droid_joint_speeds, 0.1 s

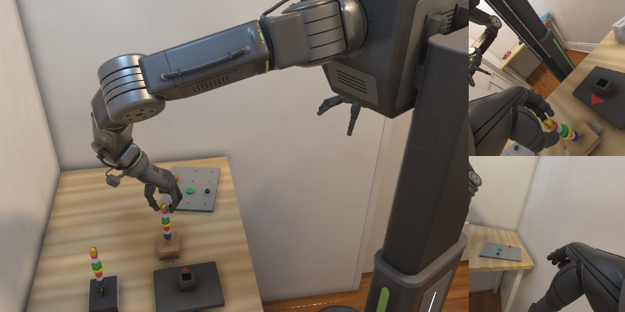R joints -46 14 4 131 61 -37 -32, 280 -142 206, 19 47 -86, 91 25 34, 81, tips 13 -10 103, 18 89 104, 3 90 105, -11 90 102, -24 88 86. L joints 67 65 -116 79 128 -63 -134, 338 380 140, 0 1 -100, 59 81 0, 21, tips 12 -23 104, 20 -57 105, 5 -55 105, -8 -34 50, -18 -34 45. Torso joints 903. Base. Camera -451 785 882, 65 -51 -57, -62 -78 -1

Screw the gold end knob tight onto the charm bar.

[0.00, 0.00, 0.00, 0.00, 0.00, 0.00, 0.00, 0.00, 0.000, 0.000, 0.000, 0.000, 0.000, 0.000, 0.000, 0.000, 0.000, 0.000, 0.000, 0.000, 0.000, 0.000, 0.000, -0.33, 0.52, 0.16, 0.58, 0.58, 1.33, 1.04, 0.73, 0.000, 0.000, 0.000, 0.000, 0.000, 0.000, 0.000, 0.000, 0.000, 0.000, -0.003, 0.030, 0.000, -0.005, 0.025, 0.000, 0.000, 0.000, 0.00]
